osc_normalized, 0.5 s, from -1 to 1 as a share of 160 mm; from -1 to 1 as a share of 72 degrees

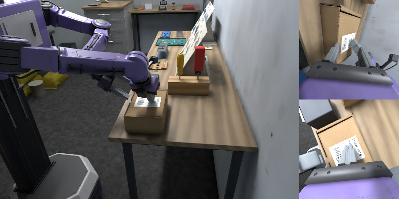R 653 -62 94, 11 52 -85, 98 -22 0, 1. L 568 -54 119, 85 1 -53, 53 1 85, 60. Base. Camera 800 -805 530, -18 84 -51, 98 18 -5

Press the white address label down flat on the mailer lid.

[0.112, 0.003, -0.062, 0.001, 0.002, -0.064, 0.89, 0.020, 0.406, 0.184, -0.001, 0.148, -0.003, -0.27, 0.000, 0.000, 0.000]
